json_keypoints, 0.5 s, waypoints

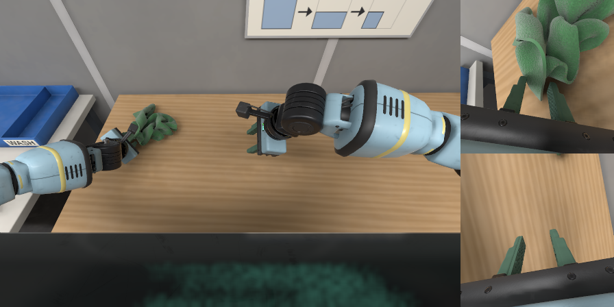R 467 -58 1003, 40 34 -85, 91 -1 42, 41. L 626 375 830, 80 14 -58, -41 -57 -71, 35. Base. Head 0 52. Camera 89 0 1433, 62 0 -79, 0 -100 0
{"right": {"points": [418.7, -98.7, 1105.1, 439.4, -57.1, 990.4, 494.2, -57.9, 1016.0]}, "left": {"points": [529.7, 357.9, 899.4, 615.1, 359.7, 810.8, 637.5, 390.6, 849.8]}, "base": [0.0, 0.0, 0.000], "head": [0.000, 0.908]}

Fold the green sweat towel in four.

{"right": {"points": [418.8, -98.5, 1105.0, 439.5, -56.9, 990.3, 494.4, -57.8, 1015.9]}, "left": {"points": [537.6, 360.7, 899.5, 623.0, 362.5, 810.9, 645.4, 393.4, 849.9]}, "base": [0.0, -0.1, 0.000]}
